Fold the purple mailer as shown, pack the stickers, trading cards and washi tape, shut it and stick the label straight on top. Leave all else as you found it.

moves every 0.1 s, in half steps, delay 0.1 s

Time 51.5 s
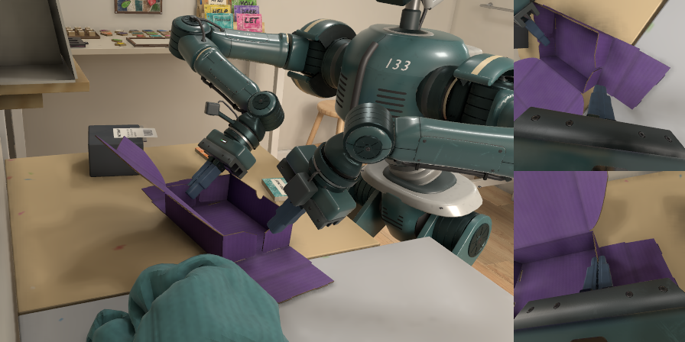C522 R475607480438564455442501581001e465551562 L515598431453583531555555437000e613554410

R499514504495500493500 L545532415511498492500
R499514504495500493500 L532542423511500492500
L516548439511500492500
R500514502501502496500 L502548457509498493500
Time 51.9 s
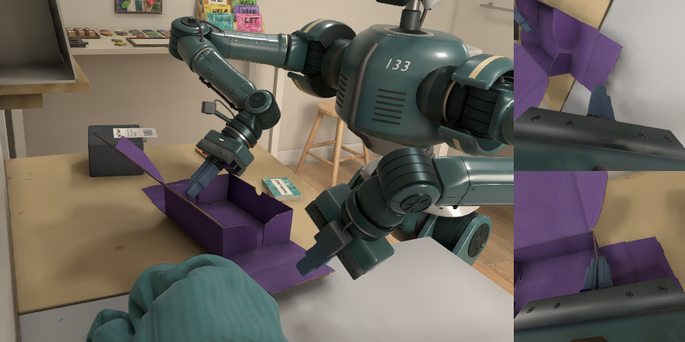C522 R474607481440563451442508581001e464553566 L524606413457582539559558443000e620559410

R500514502 L497532478505498495500
hold
hold
hold
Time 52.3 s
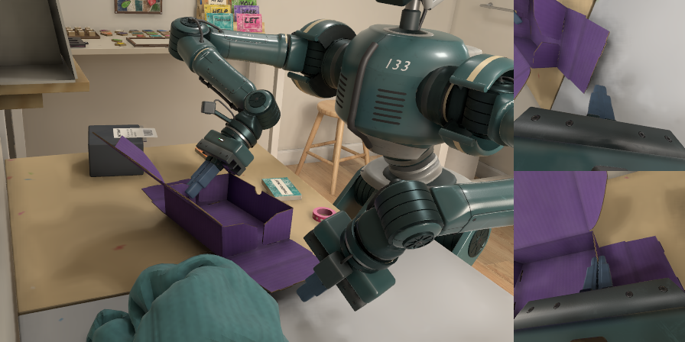C522 R474607481440563451442508581001e464553566 L524610410459581541560558445000e618560410

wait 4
L498500498
hold
hold
hold
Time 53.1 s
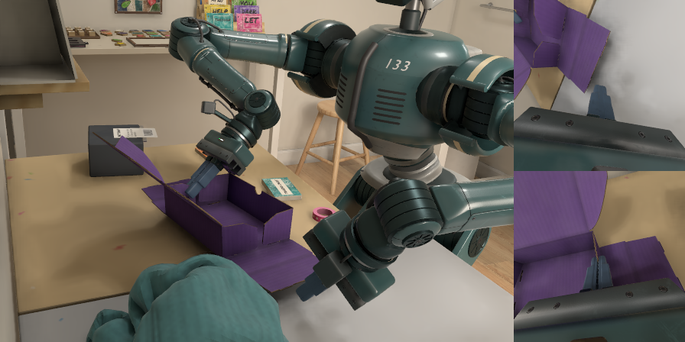C522 R474607481440563451442508581001e464553566 L524610410459582540560558445000e618560410

L497518506
L496532513
L489526522498502500500
L482506529496506503500
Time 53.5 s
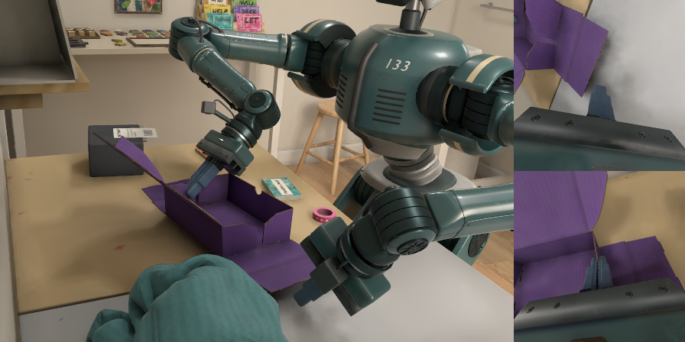C522 R474607481440563451442508581001e464553566 L522614412459582540560558444000e617561410

L476478533497508504500
L476456533497510506500e488480498
R500514500506500499500 L473442538495512507500
R502514498508498503500 L473438538495512505510
